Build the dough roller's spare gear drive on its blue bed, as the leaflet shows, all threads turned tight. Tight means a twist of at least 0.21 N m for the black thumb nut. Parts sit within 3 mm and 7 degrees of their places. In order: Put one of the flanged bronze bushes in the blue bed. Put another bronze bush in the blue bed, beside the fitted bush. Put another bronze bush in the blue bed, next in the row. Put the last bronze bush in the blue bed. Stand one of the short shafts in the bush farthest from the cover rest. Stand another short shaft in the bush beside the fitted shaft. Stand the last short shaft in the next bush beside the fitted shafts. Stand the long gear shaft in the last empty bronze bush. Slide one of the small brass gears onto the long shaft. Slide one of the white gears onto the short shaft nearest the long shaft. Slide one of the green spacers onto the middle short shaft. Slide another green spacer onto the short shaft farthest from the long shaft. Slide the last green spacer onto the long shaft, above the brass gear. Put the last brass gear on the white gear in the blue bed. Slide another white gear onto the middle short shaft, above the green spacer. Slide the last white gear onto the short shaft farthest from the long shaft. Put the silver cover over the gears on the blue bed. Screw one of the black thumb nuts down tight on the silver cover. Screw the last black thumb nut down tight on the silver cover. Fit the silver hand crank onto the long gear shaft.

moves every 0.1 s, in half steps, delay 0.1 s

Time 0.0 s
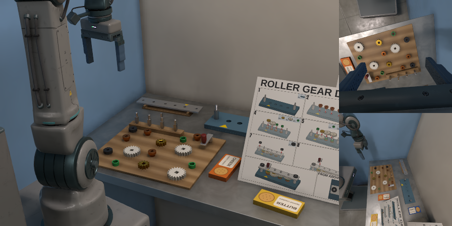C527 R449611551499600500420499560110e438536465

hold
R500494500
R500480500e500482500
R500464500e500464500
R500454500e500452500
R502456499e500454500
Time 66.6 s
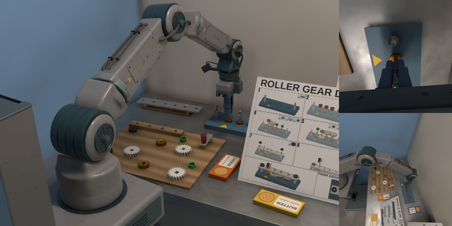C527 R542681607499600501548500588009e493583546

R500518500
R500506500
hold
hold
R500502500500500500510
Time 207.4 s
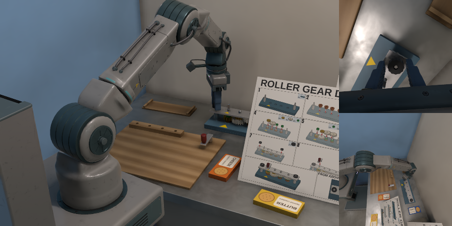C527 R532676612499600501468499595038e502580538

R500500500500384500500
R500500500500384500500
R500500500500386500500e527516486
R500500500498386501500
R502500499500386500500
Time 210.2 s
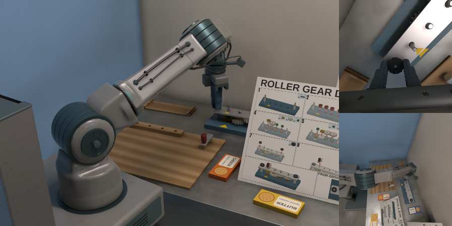C527 R532676612500600500517500402028e516590530

R500500497500614500500
R500500497500614500500
R500500497500614500500
R500500497500616500500
R500500497500616500500
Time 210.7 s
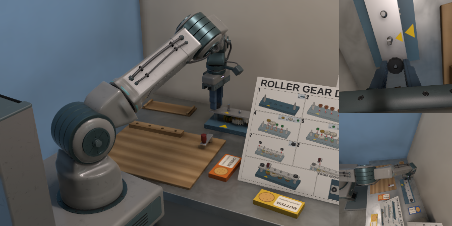C527 R532676612499600501426500432028e513586532

R500500497500614500500
R500500497500614500500e483486510
R500500497500616500500
R500500497500616500500
R500500497498616501500
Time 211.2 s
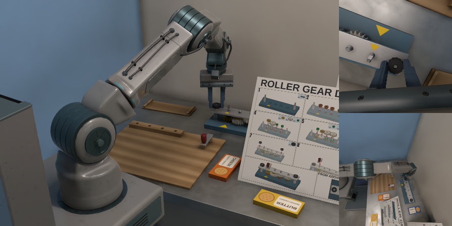C527 R532676612499600501403499526028e508582535

R500500497498614501500
R498500497499614498500e479490512
R498500497499614498500
R498500497498616501500
R498500497498616501500
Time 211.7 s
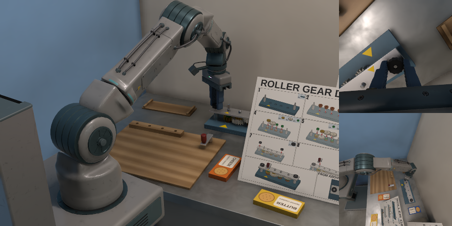C527 R532676612500600501470499595028e502580538

R498500497498616501500
R498500497500614500500
R499500498499614498500
R499500498498614501500
R499500498500616500500e478496513
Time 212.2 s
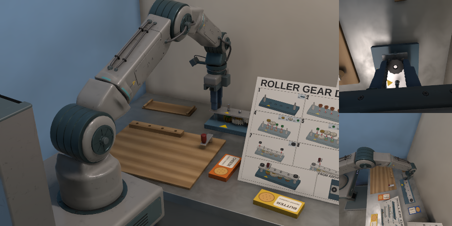C527 R532676612499600501564500576028e495579542

R499500498500616500500
R499500498497614500500
R499500498497608500500
R499500498500598500500
R499500498500574500500
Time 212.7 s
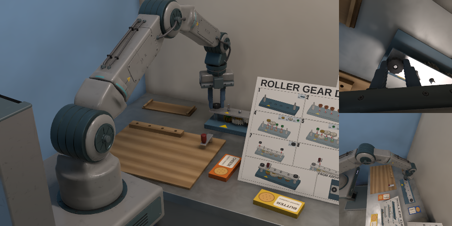C527 R532676612499600501600501491028e489578546

R499500498500548500510
R499498498500522500500
hold
hold
R500500500499492498500
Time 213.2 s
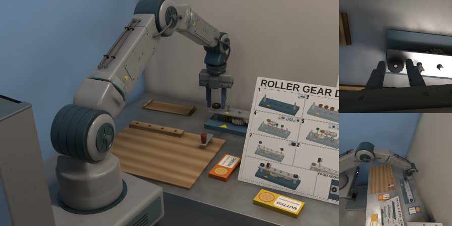C527 R532676612499600501595501470038e488578547

R500500500500456500500
R500500500500414500500e525500487
R502500499500390500500
R500500500500386500500
R498500501498386501500
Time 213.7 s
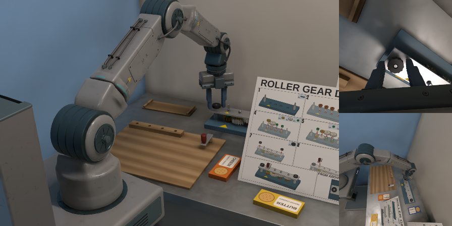C527 R532676612500600500593500537038e492578544

R500500500498386501500
R502500499501386502500
R500500500501384502500
R500500500500384500500e532506482
R500500500500386500500
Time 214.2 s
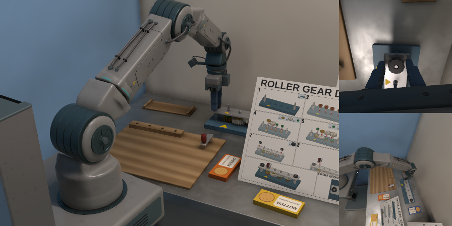C527 R532676612500600500518500598038e499579540

R500500500500386500500
R500500500500386500500
R498500501498386501500
R500500500498386501500
R500500500501386502500
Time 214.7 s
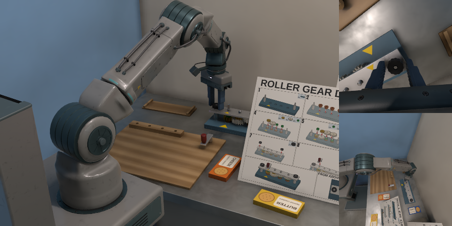C527 R532676612500600500427500568038e504581537

R502502499501386502500e527516483
R500502500500384500500
R500500500500384500500
R500498500500386500500
R499500498500386500500
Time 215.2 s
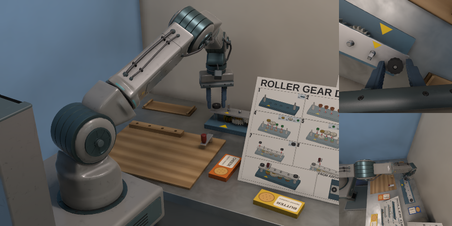C527 R532676612499600500403500474038e510584533

R500500500500386500500e522518487
R500500500500386500500
R502500499500386500500
R500500500500386500500
R498502501500392500500
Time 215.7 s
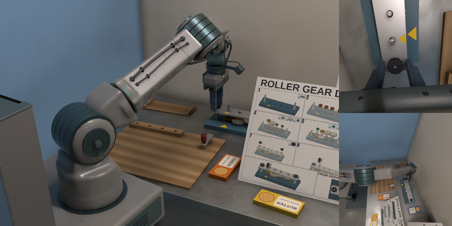C527 R532676612500600500470500405038e515589531

R500502500500402500500e516518491
R500500500500426500500
R500500500500452500500
R500498500500476500500
hold
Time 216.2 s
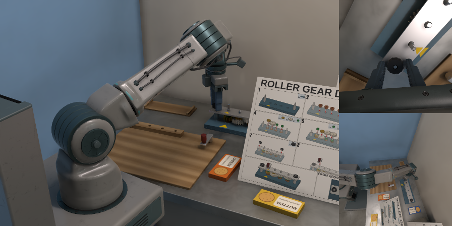C527 R532676612500600500526500404038e517591529

hold
R500500500500500500479
hold
hold
hold
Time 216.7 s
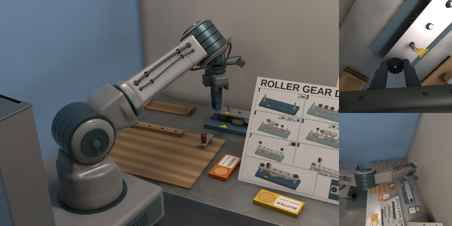C527 R532676612500600500527500404028e517591529

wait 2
R502500499500546500500
R502500499500590500500
R502500499500614500500
R502500499500616500500e487486506
R500500497500616500500
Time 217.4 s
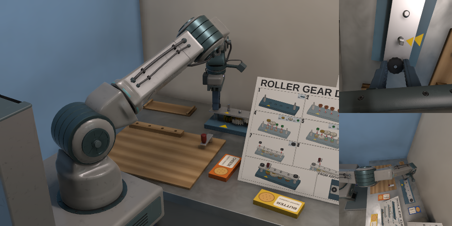C527 R532676612499600500459500409028e514588531

R500500497500614500500
R500500497499614498500
R500500497499614498500
R500500497499616498500e483486510
R500500497499616498500
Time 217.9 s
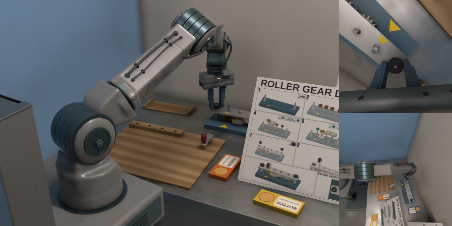C527 R532676612499600501401499486028e510584534

R500500497499616498500
R500500497499614498500
R500500497499614498500
R499500498499614498500
R499500498499614498500
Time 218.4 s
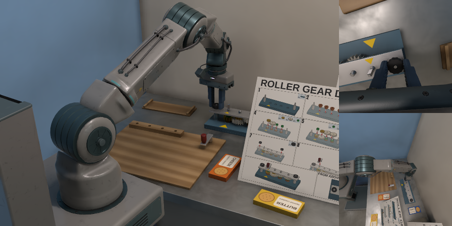C527 R532676612499600501435499576028e504581537

R498500497498616501500e479492512
R498500497498616501500
R499500498498614501500
R499500498499614498500
R499500498499614498500
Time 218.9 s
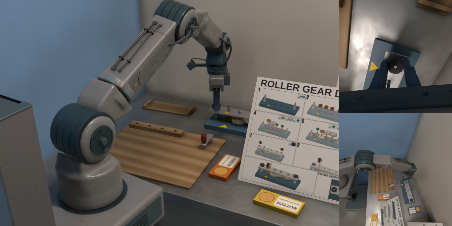C527 R532676612499600501529499596028e498579541

R499500498497614500500
R499500498498614501500e478498513
R499500498500616500500
R499500498500614500500
R499500498499608498500
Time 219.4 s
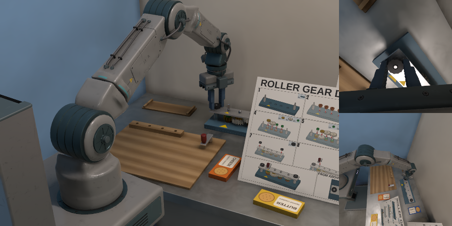C527 R532676612499600501596500526028e492578545

R499500498497598500500
R499500498500574500500e489502508
R499500498500548500510
R499500498500524500500
hold
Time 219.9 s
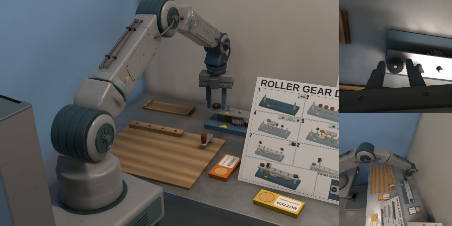C527 R532676612499600501595501470038e488578547

hold
R500498500500492500500
R500498500500454500500
R500500500500414500500
R503500500500390500500
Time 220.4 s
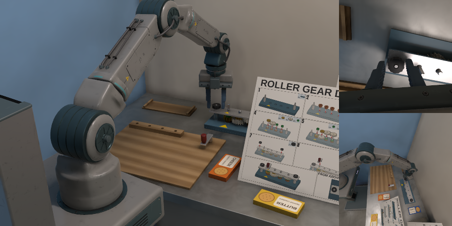C527 R532676612500600500600500498038e490578546

R502500499500386500500
R500500500500386500500
R500500500500386500500e533504484
R500500500498384501500
R500500500500384503500
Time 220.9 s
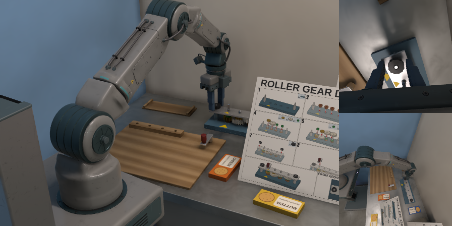C527 R532676612500600500555500583038e497579542

R500500500501386502500
R500500500501386502500
R500500500500386500500
R500502500500386500500
R500500500500386500500
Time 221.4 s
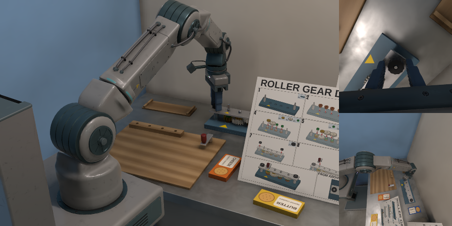C527 R532676612500600500459499591038e502580538

R499500498500386500500e527512483
R500500500500384500500
R500500500500384500500
R500500500500386500500
R500500500500386500500
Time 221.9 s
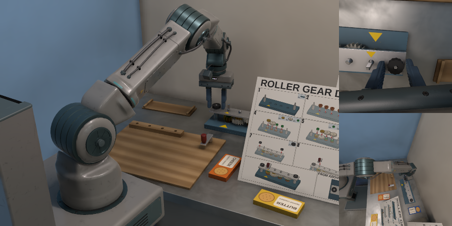C527 R532676612500600501401500514038e508583534

R500500500498386501500
R500500500498386501500e525522487
R500500500500386500500
R502500499501386502500
R500500500500384500500
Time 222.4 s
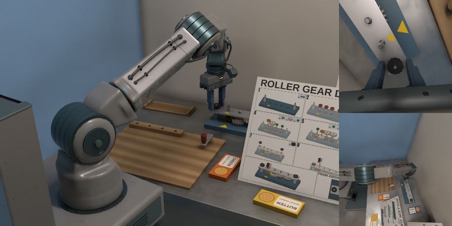C527 R532676612499600500435500424038e514588531

R498500501500386500500
R500500500500392500500
R502500499501402502500
R500500500500426500500e513514491
R500500500500452500500
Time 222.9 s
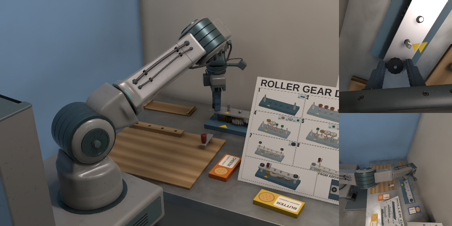C527 R532676612499600500517500401038e517591530

R500500500500478500500
R500500500500492500500
hold
R498500501500500500479
hold
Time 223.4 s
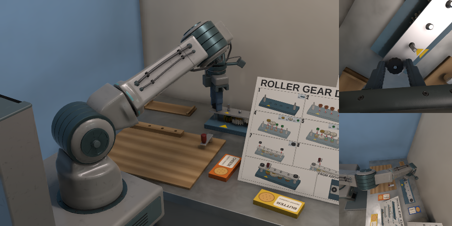C527 R532676612500600500527500404037e518592529

hold
hold
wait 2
R499500498500546500500
R499500498500592500500
R499500498500616500500
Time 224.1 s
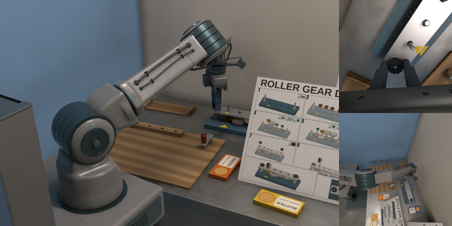C527 R532676612499600500497500400028e516590530

R499500498500618500500
R499500498500618500500e484484509
R499500498499618498500
R499500498499618498500
R499500498499618498500
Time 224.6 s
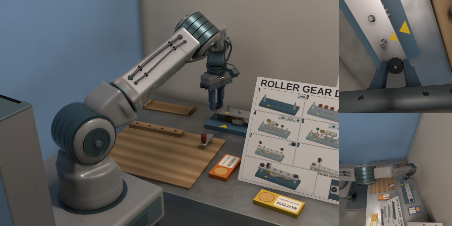C527 R532676612499600500413499451028e512586533

R499500498500618500500e484486512
R499500498500616500500
R499500498499616498500
R499500498499618498500
R499500498499618498500
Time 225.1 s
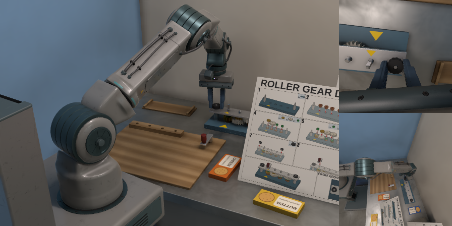C527 R532676612499600501413499549028e506582536

R499500498499618498500e479490512
R499500498500618500500
R499500498500618500500
R499500498500616500500
R499500498500616500500
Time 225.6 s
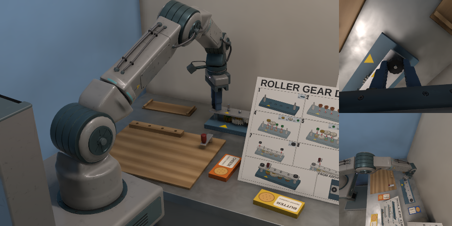C527 R532676612500600501496499600028e501580539

R499500498500618500500
R499500498500618500500
R499500498500618500500
R499500498498618501500e478498513
R499500498498618501500
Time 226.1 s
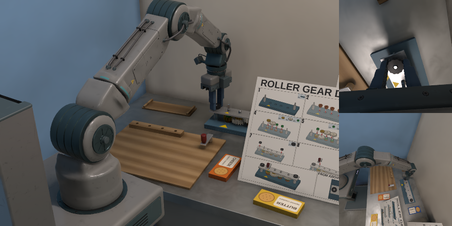C527 R532676612499600501584500555028e494578543

R499500498497616500500
R500500497499612498500
R499500498499604498500
R499500498500580500500
R500500500500552500500
